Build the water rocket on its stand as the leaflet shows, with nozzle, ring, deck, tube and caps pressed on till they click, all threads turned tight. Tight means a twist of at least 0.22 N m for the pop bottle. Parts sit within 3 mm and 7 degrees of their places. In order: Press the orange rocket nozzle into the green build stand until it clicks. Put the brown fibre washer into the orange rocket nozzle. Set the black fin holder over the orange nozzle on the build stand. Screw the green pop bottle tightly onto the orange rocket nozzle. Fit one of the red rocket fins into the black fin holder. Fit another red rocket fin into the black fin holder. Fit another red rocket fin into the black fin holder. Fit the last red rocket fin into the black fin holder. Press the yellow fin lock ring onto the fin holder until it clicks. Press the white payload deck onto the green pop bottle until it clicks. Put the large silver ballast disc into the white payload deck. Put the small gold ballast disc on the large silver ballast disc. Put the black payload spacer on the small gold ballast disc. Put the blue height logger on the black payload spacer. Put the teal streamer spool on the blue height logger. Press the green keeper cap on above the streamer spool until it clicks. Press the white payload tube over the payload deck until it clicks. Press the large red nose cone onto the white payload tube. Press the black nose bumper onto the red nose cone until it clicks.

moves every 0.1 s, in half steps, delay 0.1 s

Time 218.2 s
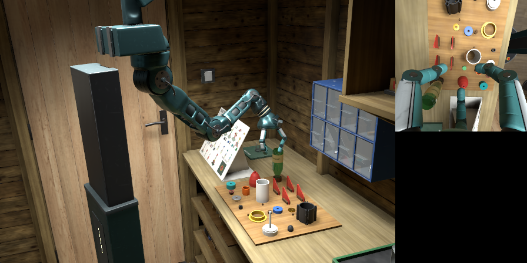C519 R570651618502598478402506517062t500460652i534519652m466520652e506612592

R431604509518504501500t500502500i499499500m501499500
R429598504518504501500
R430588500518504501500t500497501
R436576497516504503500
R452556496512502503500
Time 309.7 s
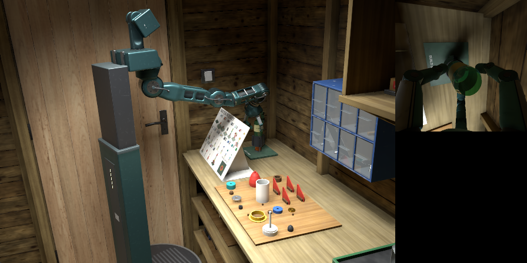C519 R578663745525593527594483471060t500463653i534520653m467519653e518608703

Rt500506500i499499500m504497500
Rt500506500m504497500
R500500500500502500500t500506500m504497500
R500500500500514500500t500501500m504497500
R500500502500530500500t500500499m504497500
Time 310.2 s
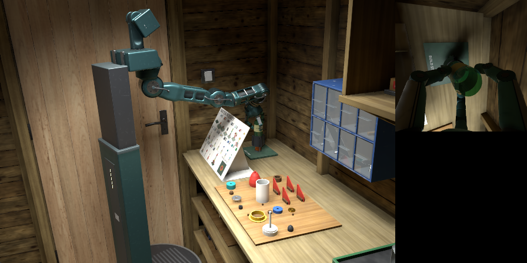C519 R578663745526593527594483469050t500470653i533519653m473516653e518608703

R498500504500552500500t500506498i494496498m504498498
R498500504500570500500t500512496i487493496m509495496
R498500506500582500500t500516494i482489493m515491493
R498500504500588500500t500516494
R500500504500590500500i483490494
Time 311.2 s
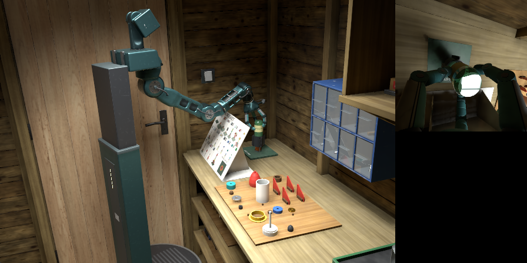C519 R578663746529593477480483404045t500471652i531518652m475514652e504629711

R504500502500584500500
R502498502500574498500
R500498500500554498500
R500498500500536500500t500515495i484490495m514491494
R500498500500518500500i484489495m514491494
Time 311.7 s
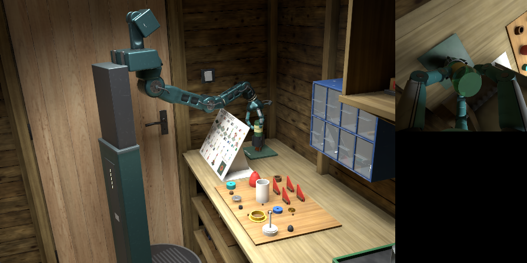C519 R579663746509593465425483436045t500471652i531518652m475514652e505619719

Ri484489495m514491494
Ri484489495m514490494
Ri485489495m514490494
Ri485489495m514490494
Ri485489494m514490493
R498498500i485489494m514490493
Ri485489494m514490493
Ri485489495m514490494
Ri485489495m514490494
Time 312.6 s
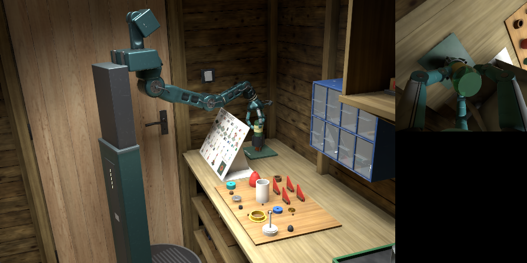C519 R579663746508593464422484440045t500471653i531518652m475514652e506617720

Ri485489495m514490494
Ri485489494m514490493
Rt500508498i492494498m507495497
R498496500t500499500i499500500m501500500
Ri501500500m499500500
Rt500499500i501501500m499501500
R498498498500494500500t500499500i501501500m498501500
R498498498500480500500t500498500i502501500m498501500
R498498498498458500500t500490499i507504500m492505500
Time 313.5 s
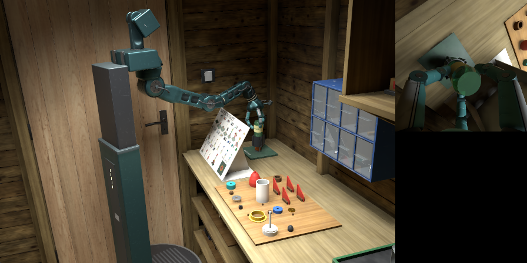C519 R579663746509593465424484437051t500468653i533519653m473516652e506617720

R496500498498438500500
R496500498500426500500t500494500i504502500
R496500496500416502500t500499500i499500500
R496500494500410502500i497499500
R498500494500410500500i497498500
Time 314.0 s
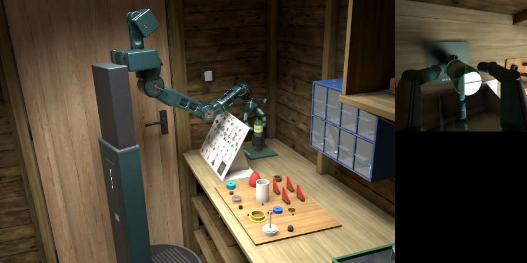C519 R578663746529593477480483404067t500459653i538522653m465520652e503628713

R500500494500410500500
R500500494500410502500m499500500
R502500496500410502500
R502500496500410502500
R502500496500414500500
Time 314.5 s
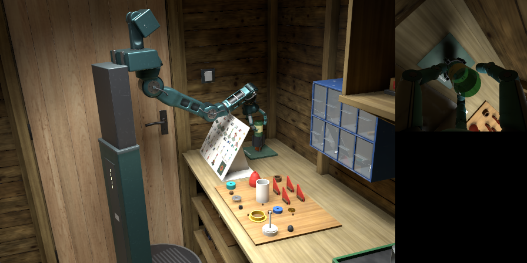C519 R578663745536593507560483422065t500459653i536521653m465520652e508627705

R504498496500422500500
R502498498500436500500
R502498498500454500500
R500500500500472502500
hold
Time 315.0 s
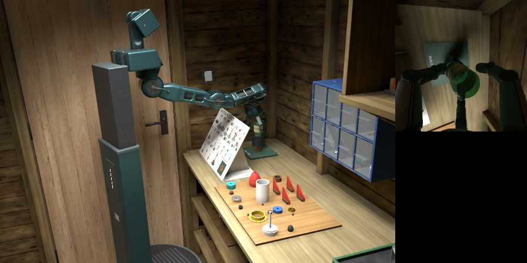C519 R578663745525593527594483470065t500459653i536521653m465520652e517610703

hold
hold
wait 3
R500502500
hold
hold
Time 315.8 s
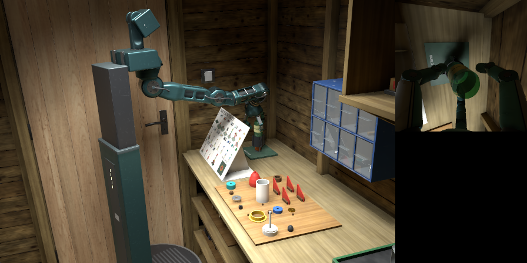C519 R578663745524593527594484472065t500459653i536521653m465520652e518606703

hold
Rt500505500i495497500m504498500
hold
R500502500t500505500i495497500m504498500
Rt500505500i495497500m504498500
Rt500505500i495497500m504498500
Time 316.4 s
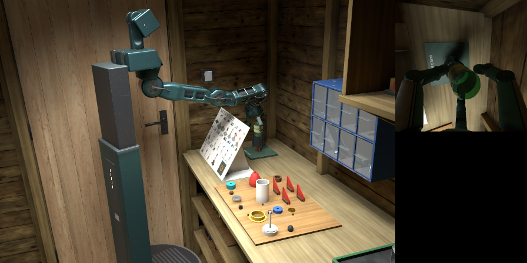C519 R578663745524593527594484472055t500465653i531518653m468518652e518606703

R502498500500502498500t500505500i495497500m499500500
R500500502500514498500t500505500i499500500m499500500
R498500502500530500500t500502500
R498500502500552500500t500504498i493496497m509495497
R498500504500570500500t500508497i485491494m515491495
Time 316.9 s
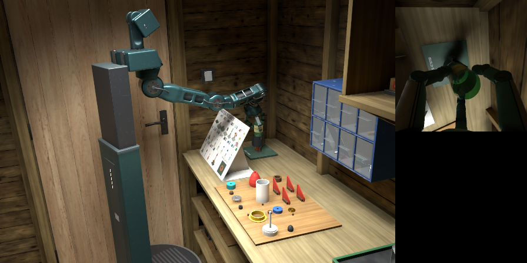C519 R578663745529593522588483456049t500470653i529517653m468518653e516613703

R498502504500582500500t500512495i480489491m518490493
R498500504500588500500i481489492m517490494
R498500506502590500500
R500500506502590498500i482490493
R500500504500590498500
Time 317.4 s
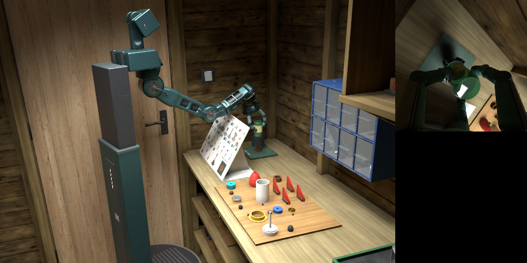C519 R578663746536593495530483406045t500472652i526515652m471517652e507628706

R500500504500590500500
R502500504500590500500
R504500504500590498500
R504500504500584498500
R502500504500574500500
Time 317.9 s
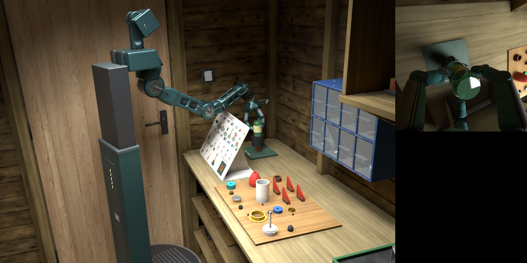C519 R579663746520593470449483415045t500472652i526515652m471517652e504626715

R502500502500554500500
R502500500500536500500
R500498500500520500500
hold
hold
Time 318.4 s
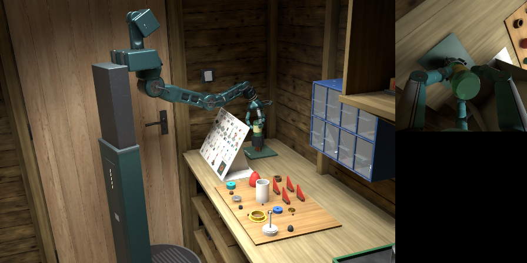C519 R579663746507593464421483440045t500472652i526515652m471517652e506616720

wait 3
R498498500
hold
Ri483490493m517492494
Rm517492494
Rm517492494
Rt500506498i491495497m509496497
R500496500t500499500i499500500m501500500
Ri501500500m499500500
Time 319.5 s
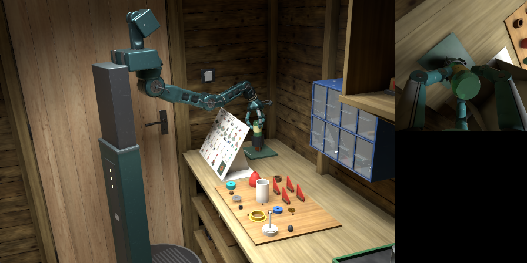C519 R579663746507593464422483440045t500472652i526515652m471517652e506616720

Rt500499500i501501500m499501500
R498498500500492500500t500498500i501501500m499501500
R498498500500478500500t500497500i502501500m498501500
R496500498500458500500t500491500i507504500m494504500
R496500498500440500500
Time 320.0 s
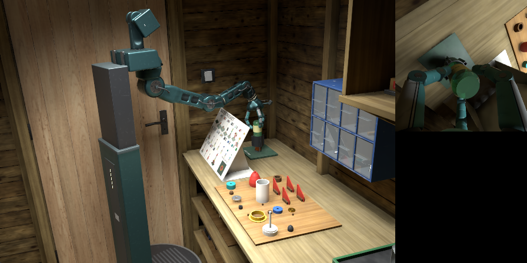C519 R579663746510593465427483434051t500468652i529517653m468519652e505618719

R496500496500424500500t500494501m497502500
R496500496500416500500m501500500
R496502496500412500500t500498500
R498500494500410500500
R500500494500410500500
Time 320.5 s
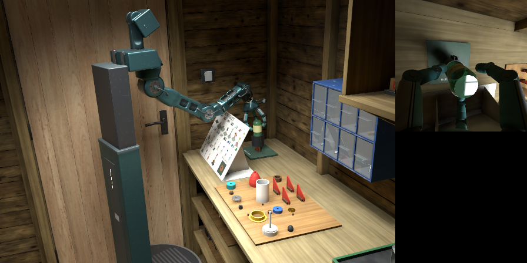C519 R578663746531593480488483402065t500460653i536521653m464521652e503629711

R502500494500410502500
R502498496500410502500
R502498496500410500500
R502500496500414500500
R502500496500420500500
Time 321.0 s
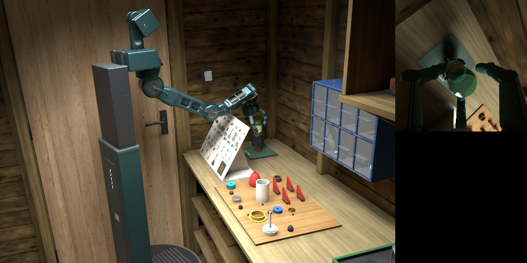C519 R578663745535593511566483427065t500459652i536521653m465520652e510624704

R502498498500436500500
R502498498500454500500
R500500500500472500500
R500500500
hold
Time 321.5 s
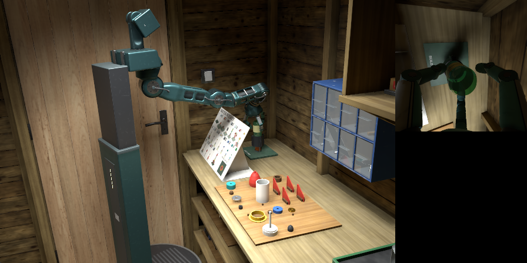C519 R578663745525593528594483471065t500459652i536521653m465520652e518608703

hold
R500500500t500504500i495497500m504498500
R500502500
Rt500505500i495497500m504498500
Rt500504500i495497500m504498500
Rt500504500i495497500m504498500
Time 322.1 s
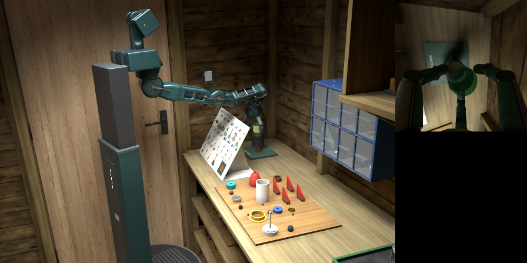C519 R578663745525593527594483471057t500463652i531518653m468518652e518607703

R500500500500502500500t500499500i495497500m504498500
R500500500500514500500i495497500m504498500
R500500502498530500500i500500499m504498500
R498502502500552500500m501499500
R496500504500570500500t500505499i493496497m506497498
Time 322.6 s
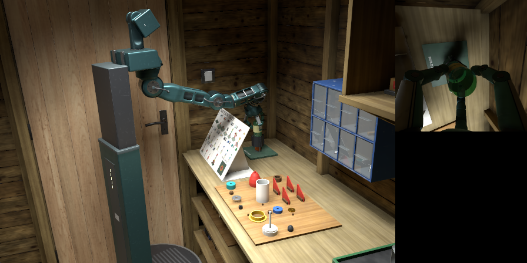C519 R579663745528593524590483461049t500463652i526515653m473516653e516612703

R496500506500580500500t500511497i486492495m512493495
R498500506500588500500t500515496i482490493m517490493
R498500506502590500500m517490493
R500500506502590498500
R502500506500592498500i485492494
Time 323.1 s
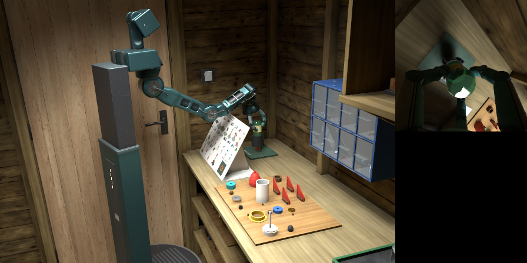C519 R578663746536593498539483409044t500465652i523513651m474515652e507628706

R502500506500592500500t500512496
R502500504500590500500
R504500504500588500500
R504500504500582498500
R502500502500574498500
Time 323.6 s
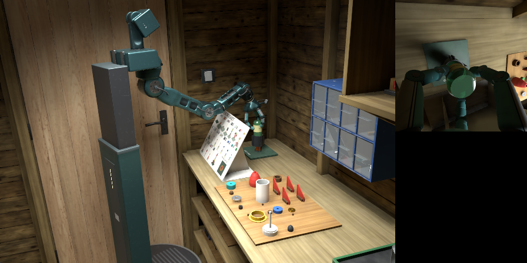C519 R578663746522593471456483412044t500466652i523513651m474515652e504626715

R502500502500554500500
R502500500500536500500
R500500500500518498500
R500500500500506498500
hold
